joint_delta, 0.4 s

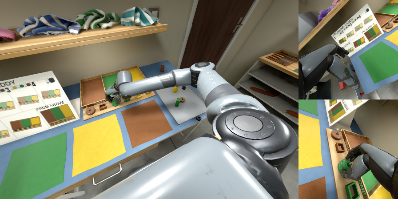R joints 64 49 -79 105 54 -43 33, 581 -4 866, -1 1 -100, 68 73 0, 43, tips 17 19 124, 26 78 125, 6 80 125, -13 42 57. L joints -42 61 71 122 91 -86 -4, 321 566 1106, 1 0 -100, -100 1 -1, 96, tips 17 13 122, 29 -106 123, 6 -107 125, -18 -107 121. Torso joints 643. Base. Head -26 52. Camera 118 -33 1391, 56 -27 -78, -44 -90 0

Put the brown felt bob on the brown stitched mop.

R532532528540550464491504t500497500i500502500m500499500r500498508 B500500500 E501500
